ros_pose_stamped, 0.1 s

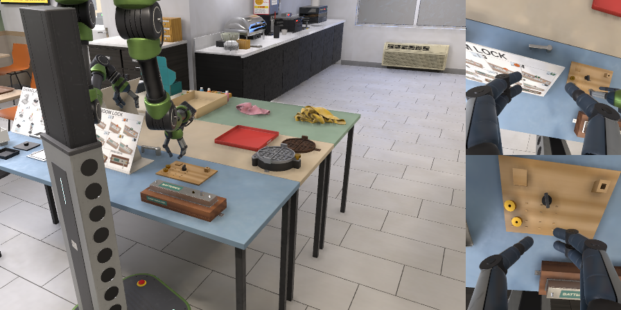R 410 116 114, 0 0 -100, 46 -89 0, 31, tips 0 -25 145, 12 23 147, -12 23 146. L 337 368 330, 35 13 -93, 40 -91 2, 68, tips 0 43 145, 12 -42 147, -12 -42 146. Base. Camera -646 -1388 902, 63 66 -40, 72 -70 -2
right_pose: {position: {x: 0.4105, y: 0.1164, z: 0.1138}, orientation: {x: 0.972, y: 0.236, z: 0.000, w: 0.000}}
right_gripper: {position: 0.0308}
right_thumb: {thumb_x: 0.0000, thumb_y: -0.0246, thumb_z: 0.1453}
right_index: {index_x: 0.0115, index_y: 0.0235, index_z: 0.1466}
right_middle: {middle_x: -0.0115, middle_y: 0.0231, middle_z: 0.1461}
left_pose: {position: {x: 0.3373, y: 0.3676, z: 0.3296}, orientation: {x: -0.960, y: -0.205, z: -0.189, w: 0.029}}
left_gripper: {position: 0.0680}
left_thumb: {thumb_x: 0.0000, thumb_y: 0.0435, thumb_z: 0.1453}
left_index: {index_x: 0.0115, index_y: -0.0415, index_z: 0.1467}
left_middle: {middle_x: -0.0115, middle_y: -0.0417, middle_z: 0.1465}
base: {forward: 0.0000, left: 0.0000, turn_left: 0.000}

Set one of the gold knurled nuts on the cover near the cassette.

right_pose: {position: {x: 0.4106, y: 0.1175, z: 0.1138}, orientation: {x: 0.972, y: 0.236, z: 0.000, w: 0.001}}
right_thumb: {thumb_x: 0.0000, thumb_y: -0.0247, thumb_z: 0.1453}
right_index: {index_x: 0.0115, index_y: 0.0236, index_z: 0.1465}
right_middle: {middle_x: -0.0115, middle_y: 0.0232, middle_z: 0.1460}
left_pose: {position: {x: 0.3373, y: 0.3689, z: 0.3291}, orientation: {x: -0.960, y: -0.205, z: -0.189, w: 0.029}}
left_gripper: {position: 0.0681}
left_thumb: {thumb_x: 0.0000, thumb_y: 0.0432, thumb_z: 0.1453}
left_index: {index_x: 0.0115, index_y: -0.0423, index_z: 0.1466}
base: {forward: -0.0161, left: 0.0487, turn_left: -0.054}
